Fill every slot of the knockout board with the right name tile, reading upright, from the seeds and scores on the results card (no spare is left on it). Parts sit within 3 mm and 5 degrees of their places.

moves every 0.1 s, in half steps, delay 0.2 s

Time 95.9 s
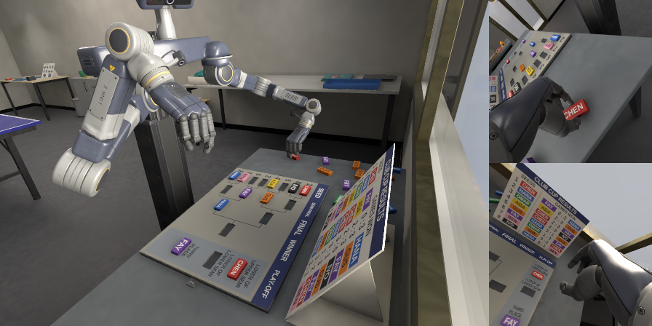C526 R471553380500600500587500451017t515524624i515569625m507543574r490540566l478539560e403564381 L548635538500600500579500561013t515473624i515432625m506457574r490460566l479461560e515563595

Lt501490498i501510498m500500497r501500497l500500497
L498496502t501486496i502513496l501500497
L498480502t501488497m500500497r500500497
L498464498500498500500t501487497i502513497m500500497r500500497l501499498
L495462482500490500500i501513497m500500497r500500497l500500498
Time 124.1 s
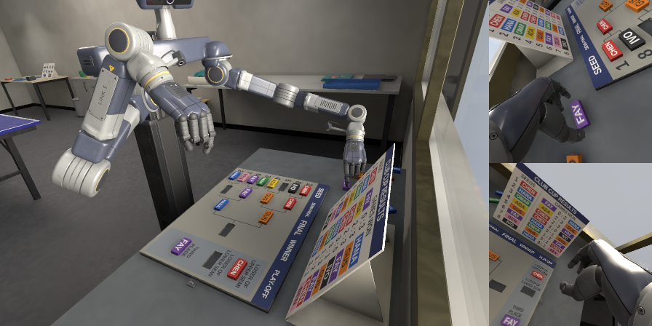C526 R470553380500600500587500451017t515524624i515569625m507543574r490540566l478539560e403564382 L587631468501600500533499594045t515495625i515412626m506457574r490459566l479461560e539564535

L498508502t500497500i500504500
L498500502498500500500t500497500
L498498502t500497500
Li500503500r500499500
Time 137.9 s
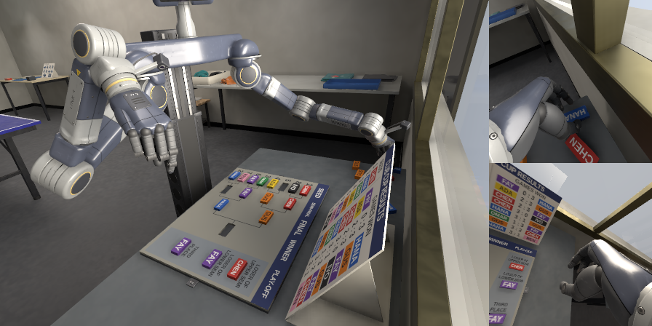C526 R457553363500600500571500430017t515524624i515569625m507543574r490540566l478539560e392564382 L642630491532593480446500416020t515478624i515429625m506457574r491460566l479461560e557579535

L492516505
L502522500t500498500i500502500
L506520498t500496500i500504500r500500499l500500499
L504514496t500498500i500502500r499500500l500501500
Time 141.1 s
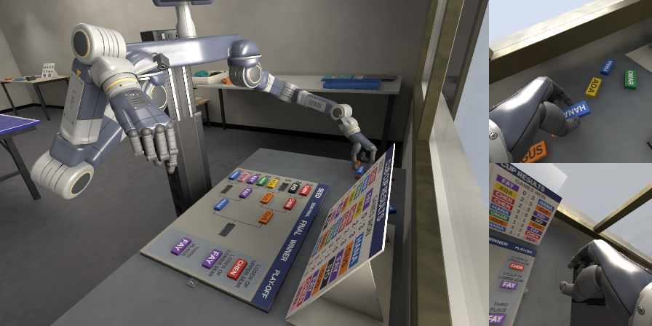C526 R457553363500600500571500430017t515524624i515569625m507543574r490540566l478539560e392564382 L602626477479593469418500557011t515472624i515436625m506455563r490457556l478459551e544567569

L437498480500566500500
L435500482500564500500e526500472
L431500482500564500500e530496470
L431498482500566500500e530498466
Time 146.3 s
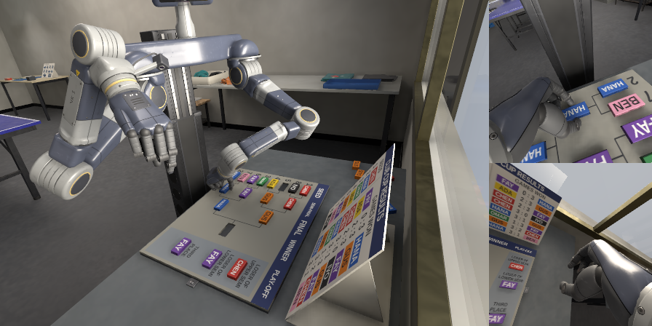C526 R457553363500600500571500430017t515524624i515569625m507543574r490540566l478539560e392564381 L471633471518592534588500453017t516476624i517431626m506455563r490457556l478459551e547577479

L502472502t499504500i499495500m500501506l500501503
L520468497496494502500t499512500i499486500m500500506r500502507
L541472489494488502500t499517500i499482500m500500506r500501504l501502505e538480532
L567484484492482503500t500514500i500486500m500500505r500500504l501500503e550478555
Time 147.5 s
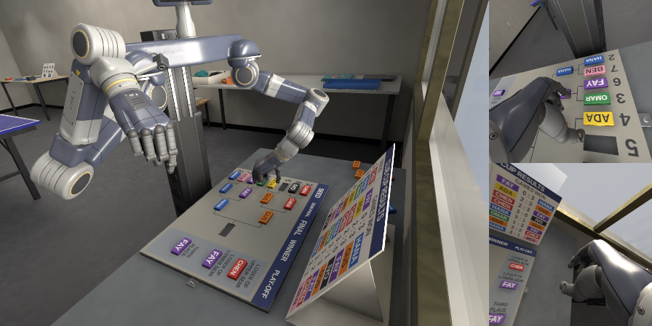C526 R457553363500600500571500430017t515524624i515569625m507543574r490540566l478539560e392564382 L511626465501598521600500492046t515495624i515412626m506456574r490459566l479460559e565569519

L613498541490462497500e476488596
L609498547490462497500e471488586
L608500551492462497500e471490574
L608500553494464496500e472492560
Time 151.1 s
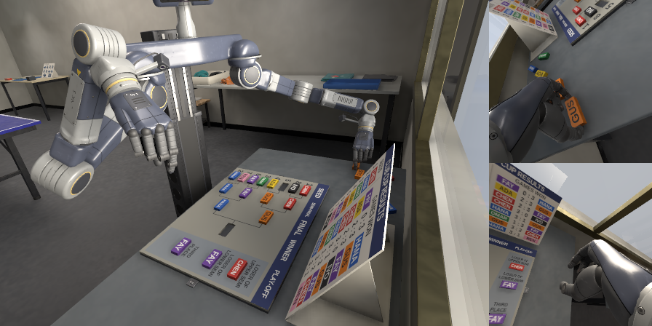C526 R457553363500600500571500430017t515524624i515569625m507543574r490540566l478539560e392564381 L611635505500600500544501590038t515489624i515416626m506456575r490460566l479461560e558565554

Li501513499m500500497r500500497l501500497
L498490500m500500497r500500497
L498472500t501489499i501511499m500500497r500500497l501500497
L488462497t500491499i500509499m500500497r500500497
L467466488t500493499i500507499m500500497r500500497l500500498e486486531
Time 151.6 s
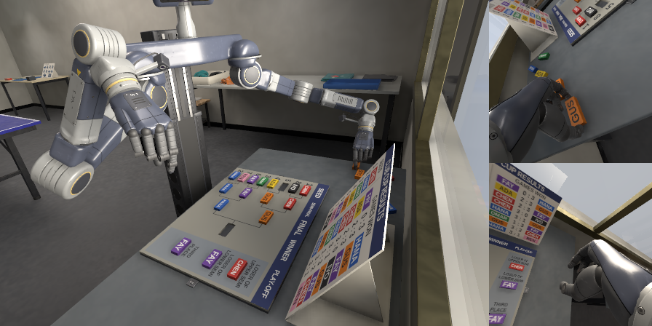C526 R457553363500600500571500430017t515524624i515569625m507543574r490540566l478539560e392564381 L611635505500600500544500590036t515487624i515417626m506456571r491460563l479461557e558565554

L442474478500502500500t500495500i500505500m500500497l500499498
L420484467t500496500i500504500r499499499l500499499
L403492458500502500500t500497500i500503500m500500501r499498500l500499500
L389496451r499499501l500499501e458514537
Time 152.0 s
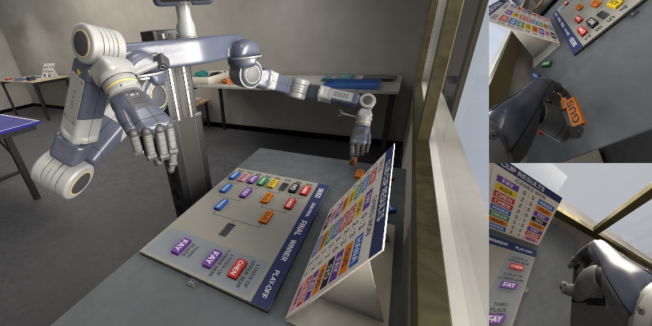C526 R457553363500600500571500430017t515524624i515569625m507543574r490540566l478539560e392563382 L606628503500600500545500589036t515488624i515417625m506456567r491460560l479461554e554562561

L382498447500502500500t500495500i500505500m500500502l500500501e462510533
L378498448i501506500e465514524
L378498448t500494500m500500499r500499500e469516516
L380498448498502502500e478514507
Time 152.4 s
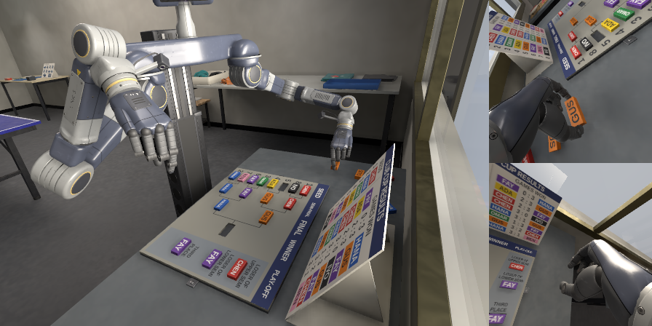C526 R457553363500600500571500430017t515524624i515569625m507543574r490540566l478539560e392564382 L581627492500600501546499589037t515488624i515417625m506456568r490459560l479460554e545566569

L380498446498504502500t500493500i500507500r500499499l500499499e488514501
L380498448t500492499m500500499r500499498e494516494
L389500453500502500500m500500498l500499498e499518490
L403504460e505518484
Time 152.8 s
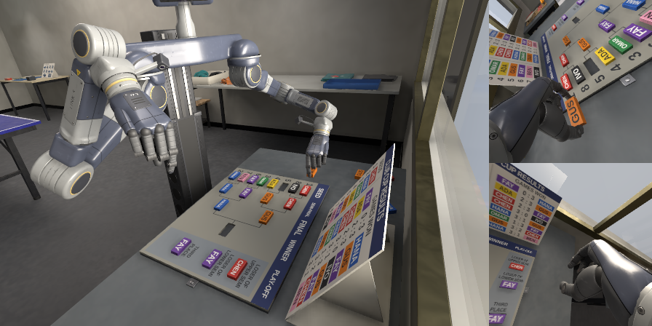C526 R457553363500600500571500430017t515524624i515569625m507543574r490540566l478539560e392564381 L554627481500600500547500588036t515488625i515417626m506456567r490458560l478460554e539569572

L424508467498502500500t501494500
L444512476i501506500
L461516484t501495500m500500501l501500501
L477514491t500495500r500500501
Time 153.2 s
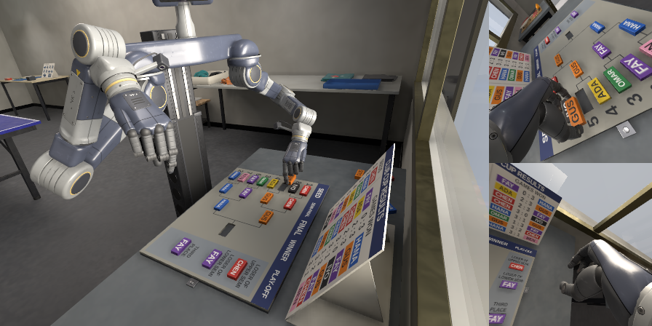C526 R457553363500600500571500430017t515524624i515569625m507543574r490540566l478539560e392563381 L534627472500600500548500587036t515487624i515417626m507456565r490458558l478459552e540573569

L490510499t500494499i500507499
L496506500t500493499
Lr500500499l500500499
Lt500494500i501505500
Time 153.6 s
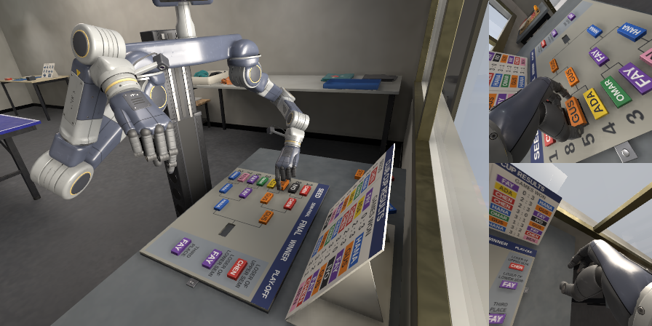C526 R457553363500600500571500430017t515524624i515569625m507543574r490540566l478539560e392564381 L527630469500600500549500587037t515488625i515417626m506456566r490458559l479459553e539575567

L500498502t500496500i501504500r500501500l500501500
Lt500497500i500503500m500500502r500501502l501501502
Li500502500m500500503r500501503
L500498504m500500503l500501502
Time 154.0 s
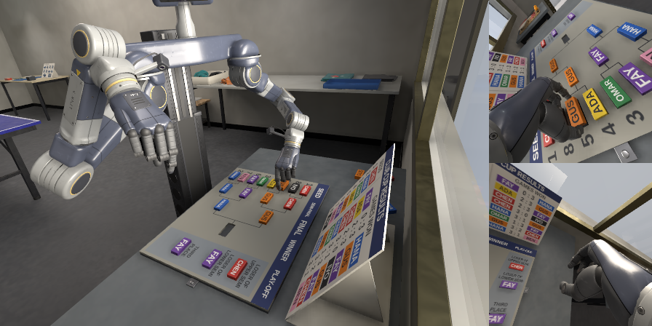C526 R457553363500600500571500430017t515524624i515569625m507543574r490540566l478539560e392564381 L527631468500600500549500587037t515488624i515417625m506456566r490458558l478459553e539576567

Lt500496500i500504500
L500500502t500495500i500505500l500500501
Lt500494500i500506500m500500499r500500499l501499500
Ll501499499
hold
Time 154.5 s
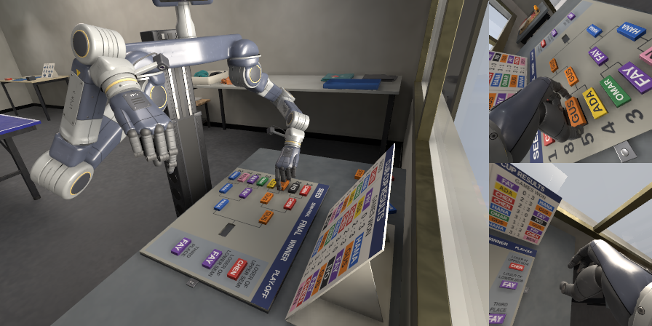C526 R457553363500600500571500430017t515524624i515569625m507543574r490540566l478539560e392564381 L527631469500600500549500587037t515488624i515417625m506456569r490459561l478460555e539575567

L498504502i501505500m500500499
L498508502t500496500i500504500
L498508502t500499500i500501500
L498504502t500501500i500499500m500500501
L500502502t500502500i500498500
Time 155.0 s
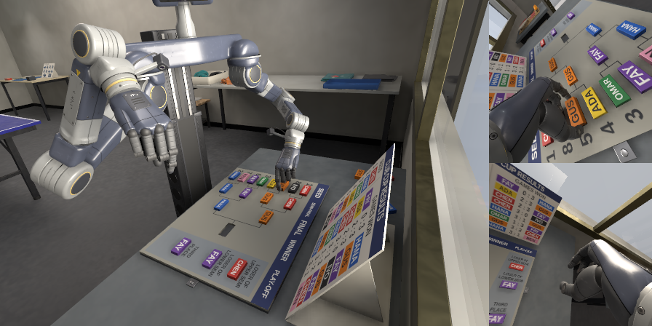C526 R457553363500600500571500430017t515524624i515569625m507543574r490540566l478539560e392564381 L527632469500600500549500587037t515488625i515417625m507456567r490459560l479460554e539576567

Lt500503500i500497500
hold
Lt500502500
L498496502t500502500m500500502r500500502l500500502
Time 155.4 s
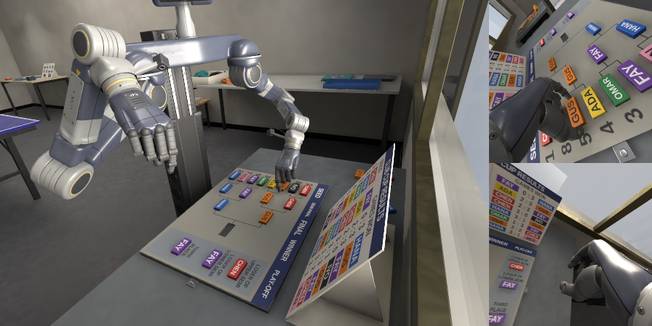C526 R457553363500600500571500430017t515524624i515569625m507543574r490540566l478539560e392564381 L527633469500600500549500587041t514491625i515413625m506456568r490459560l479460554e539576567

L498484502m500500504r500501503
L502472500t500503500i500499500m500500504r500502503
L516470493500496498500m500500503r500501503l500500502
L535478486498492496500i500499500
L557488476495488492500m500500501
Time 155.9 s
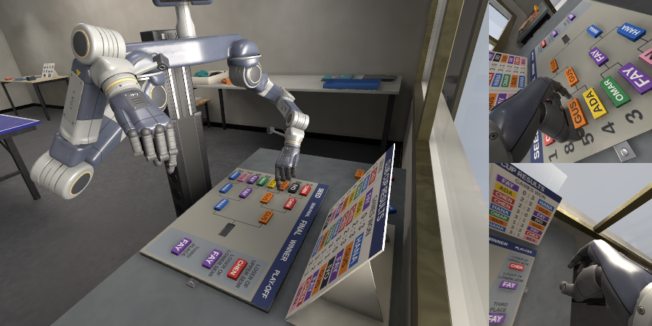C526 R457553363500600500571500430017t515524624i515569625m507543574r490540566l478539560e392564381 L527629469500600500549500587044t515493625i515413625m506456572r490460563l479460556e540575567

L574496467495484490500r500499501l500501501
L586500460495482490500
L595500456495480490500
L597500454495478488500r500500501l500500501
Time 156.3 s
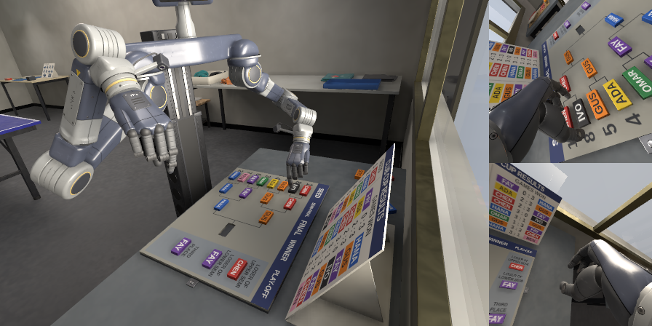C526 R457553363500600500571500430017t515524624i515569625m507543574r490540566l478539560e392564381 L539626463505600498541500591046t515495625i515412625m506456574r490460565l478460558e543576564

L597500454497476488500e535500456
L599498454497478490500e539494451
L599498454497478492500e537492450
L599500454497478492500e535492446
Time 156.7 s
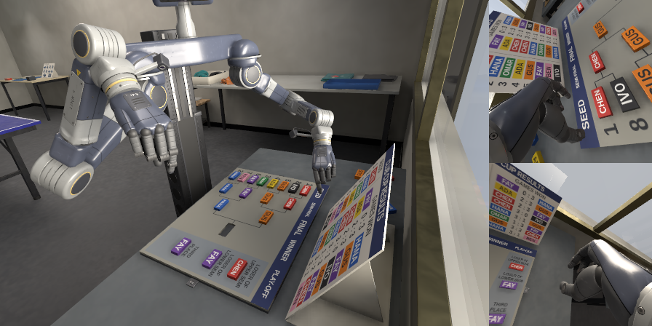C526 R457553363500600500571500430017t515524624i515569625m507543574r490540566l478539560e392564381 L561627453513599497525500597046t515495625i515412625m506456574r490460566l478461559e549577555

L599500454497478492500e534490442
L599498454500478494500e534486438
L599498456500478494500e532482434
L588504460500480496500e524486438
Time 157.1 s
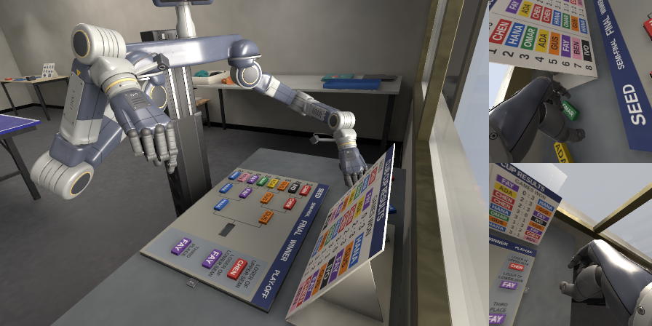C526 R457553363500600500571500430017t515524624i515569625m507543574r490540566l478539560e392564381 L581627443518598498511500599046t515495625i515412625m506456574r490460566l478460559e557575543

L574508467500484496500e516490445
L553512477498488498500e511494455
L535512486498492498500
L518506495
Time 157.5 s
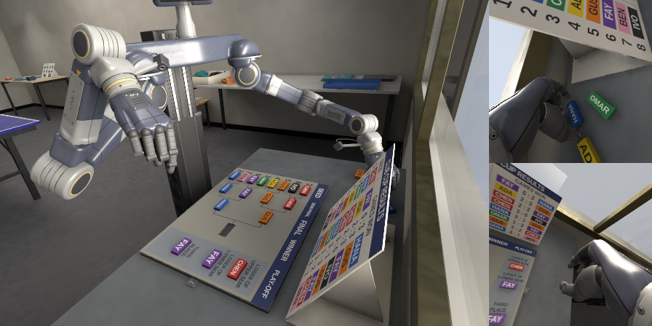C526 R457553363500600500571500430017t515524624i515569625m507543574r490540566l478539560e392564382 L603628432520598502494499600046t515495625i515412625m506456574r490460566l478460559e563572529

hold
hold
L498500502
hold
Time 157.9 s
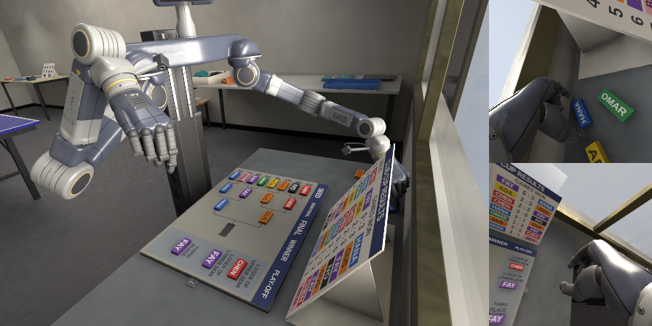C526 R457553363500600500571500430017t515524624i515569625m507543574r490540566l478539560e392564382 L608629430520598502490500600046t515495625i515412625m506456574r490460566l478460559e564571525

hold
hold
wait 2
L494504498
L492508499
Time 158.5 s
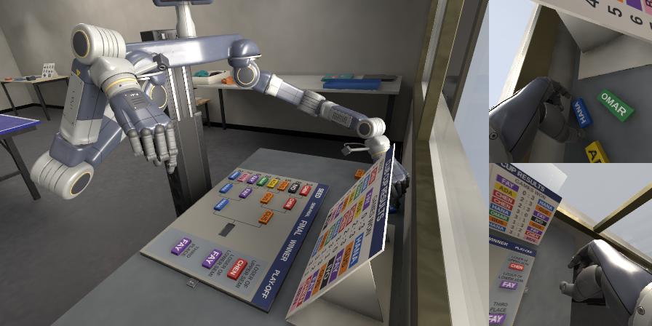C526 R457553363500600500571500430017t515524624i515569625m507543574r490540566l478539560e392564382 L608630430521598502491500600046t515495625i515412625m506456574r490460566l478460559e563571525

L494516500
L500522502t500498500i500502500
L502522502t500497500i500505500r500500499
L504514502t500498500i500503500r499500500
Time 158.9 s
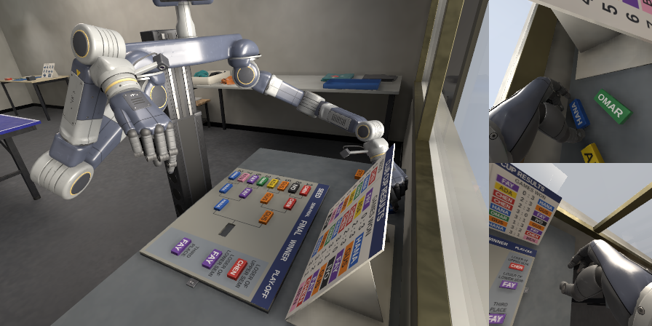C526 R457553363500600500571500430017t515524624i515569625m507543574r490540566l478539560e392564382 L607632430521598502490500600046t515495625i515412625m506456574r490460566l478460559e563572525

L502506502t500497500i500504500
Lt500497500
Lt500497500
Lt500499500i500503500
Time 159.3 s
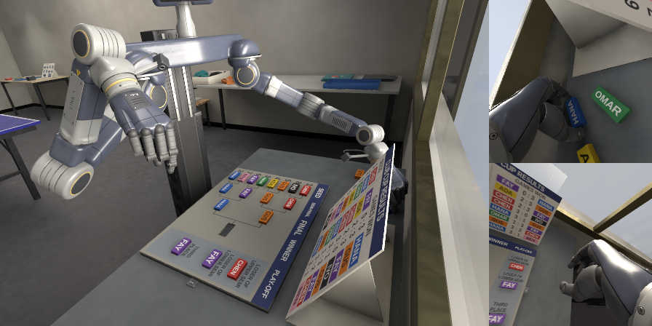C526 R457553363500600500571500430017t515524624i515569625m507543574r490540566l478539560e392564382 L608635430521598502491500600040t515492625i515417625m506456574r490460566l478460560e562574524

Lt501493500i501509500m500500498r501500498l501500498
Lt501488499i501514499m500500497r501500497
Lt501486499m500500497l501500497
L498496502m500500497r500500497
L498480502t500491499i501509499m500500497r500500497l501500498
L496464504t500494499i501507499m500500497r500500497l500500498
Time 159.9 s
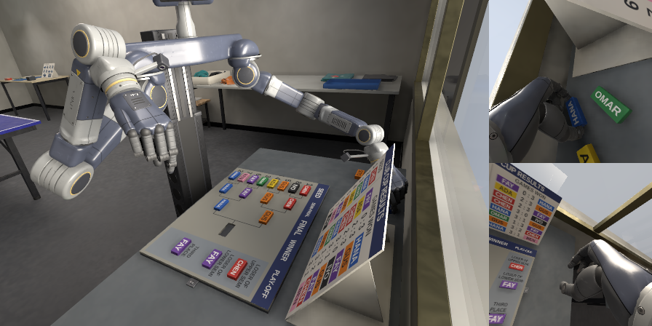C526 R457553363500600500571500430017t515524624i515569625m507543574r490540566l478539560e392564382 L607635430521598502491500600037t515490625i515420626m506456571r491460563l479460557e562574524

L481462511500502500500t500495500i500505500m500500497r500500497l500500498
L459468519502504500500t500496500i500503500r499499498l500499498e500492532
L434476528500508500500t500497500m500500501r499498500l500499500e493498549
L414484536500510500500t500498500i500503500m500500502r500499502l500500502
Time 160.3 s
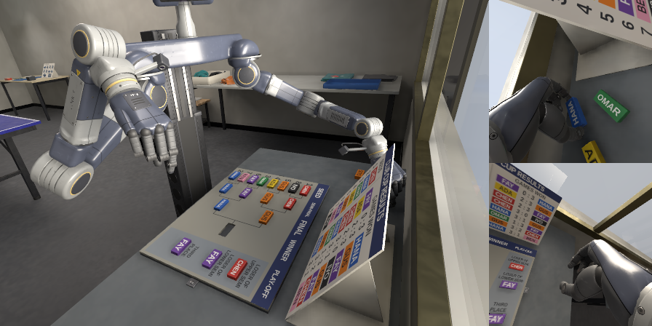C526 R457553363500600500571500430017t515524624i515569625m507543574r490540566l478539560e392564382 L604629431521598502492500600038t515491624i515419625m507456567r491460560l479460554e563572526

L396492539500512500500i500502500m500500503
L384498538500514500500m500500503r500500502l500501502e467520554
L378500532500516502500t500496500i500504500
L377500526502516502500t501494500i501505500m499500500
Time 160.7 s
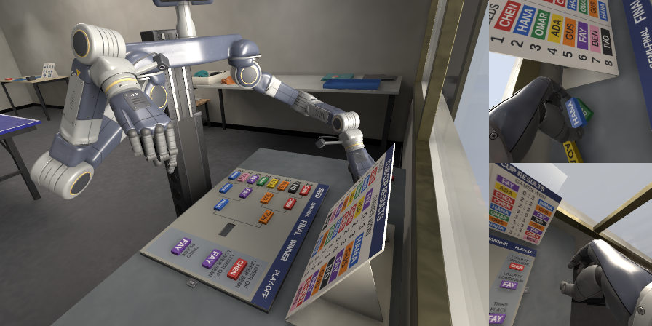C526 R457553363500600500571500430017t515524624i515569625m507543574r490540566l478539560e392564382 L588626438522598500498500600039t515491624i515419626m506456569r490459561l479460555e559575539

L377500516502516502500m500500499r500500499l501500499
L374500510500516502500t500495500m500500498
L374500502500516500500t500496500e482524497
L375500494500516500500
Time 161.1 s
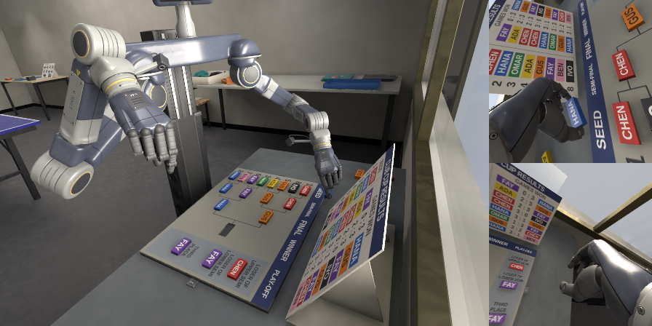C526 R457553363500600500571500430017t515524624i515569625m507543574r490540566l478539560e392564382 L557626444521598497512500599038t515491624i515419626m506456570r490459562l479460556e551580548

L377500484502516502500
L378500476502516502500
L382500468500518500500i500504499
L383500461500518500500
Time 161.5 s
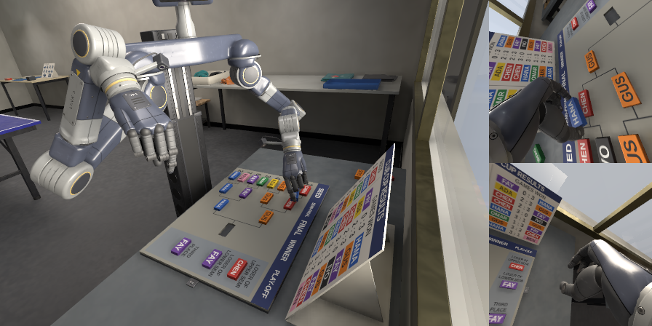C526 R457553363500600500571500430017t515524624i515569625m507543574r490540566l478539560e392564381 L530626441520598495524500597038t515491624i515419626m506456568r490459561l479460555e547586544

L387500453500516500500
L390498447498514502500m500500501
L394498443498514502500t500497500i500503500
L400500440500514500500r500500501l500500501
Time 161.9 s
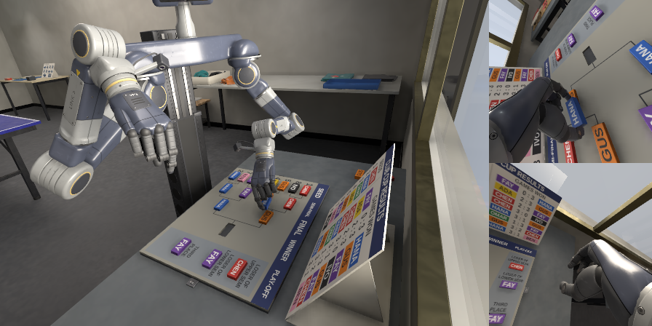C526 R457553363500600500571500430017t515524624i515569625m507543574r490540566l478539560e392563381 L504626431520598493536499593038t515491624i515419625m506456568r490459561l479460555e543595527

L412506442500514500500m500500501e478500401
L426510447498512500500t500496500i500504500e487490417
L445512457496508500500t500495500e488488439
L460514469496506500500m500500499r500500499l500500499
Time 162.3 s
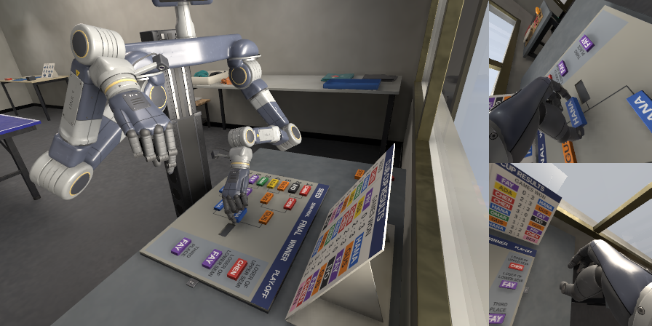C526 R457553363500600500571500430017t515524624i515569625m507543574r490540566l478539560e392563381 L484627418519598492545499589038t515491624i515419625m506456570r490459562l479460556e536599504

L477514481498504502500t500496500
L487512489
L496506496498502500500
hold
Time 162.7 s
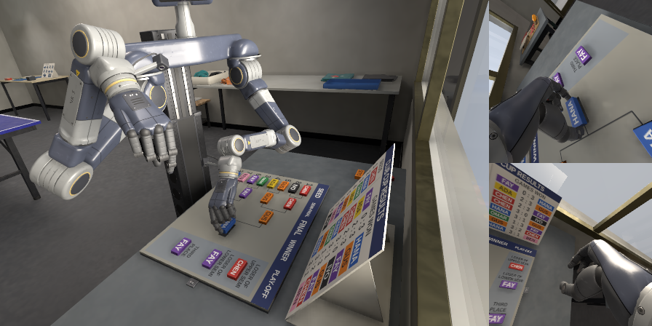C526 R457553363500600500571500430017t515524624i515569625m507543574r490540566l478539560e392563381 L476630412518598491548499588038t515490624i515419625m506456569r490459561l478460556e533597494

L500498502
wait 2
L500500502
L500502502
L500504502
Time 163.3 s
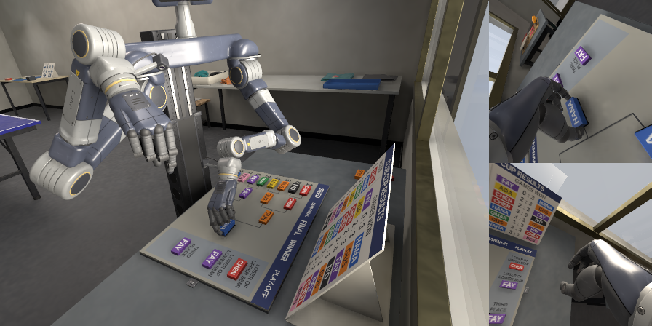C526 R457553363500600500571500430017t515524624i515569625m507543574r490540566l478539560e392563382 L475631411518598490549500587038t515490624i515419625m506456569r490459561l478460555e533597494

L500506502t500497500
L500506502t500499500i500501500
L500504504t500501500i500499500
L500502504t500502500i500498500
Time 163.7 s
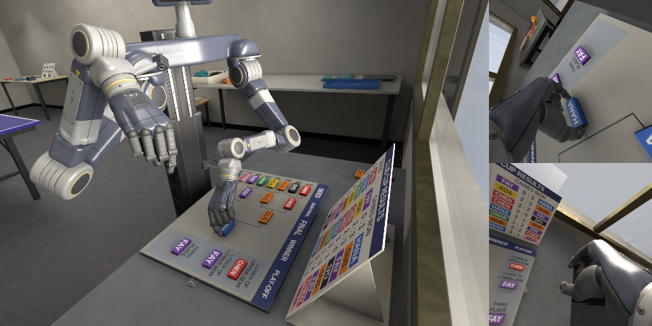C526 R457553363500600501571500430017t515524624i515569625m507543574r490540566l478539560e392563381 L475632411518598490549500587038t515491624i515419625m506456569r490459561l478460555e532598494

Lt500503500i500497500
Lt500503500i500497500
Lt500503500
Li500498500
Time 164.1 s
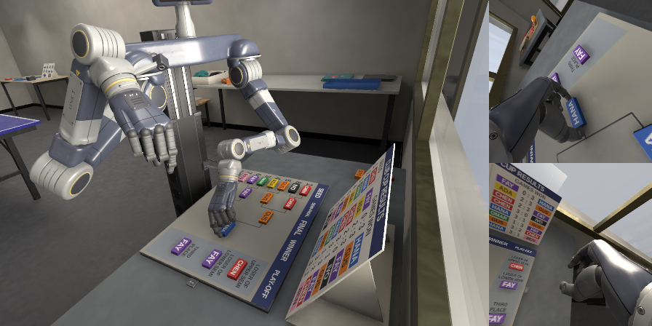C526 R457553363500600500571500430017t515524624i515569625m507543574r490540566l478539560e392563381 L475633411518598490549500587041t515492624i515417625m506456569r490459561l478460555e532598495

hold
L500494502t500501500
L500478502
L504464506t500504500i500493500m500500502r500500502l500500501
L515454513502500504500t500503500i500494500m500500503l500500502
